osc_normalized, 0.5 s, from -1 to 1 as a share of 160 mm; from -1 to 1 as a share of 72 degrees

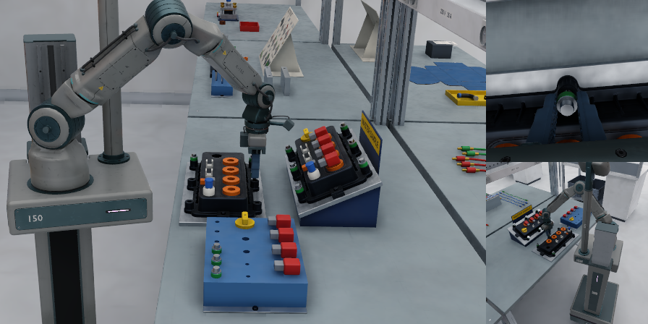R 53 525 67, 0 -1 -100, 97 -26 0, 20. Base. Camera 1747 -28 780, -89 27 -36, 28 96 3

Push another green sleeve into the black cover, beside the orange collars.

[0.005, -0.004, -0.134, 0.000, 0.000, 0.000, 0.83, 0.000, 0.000, 0.000]
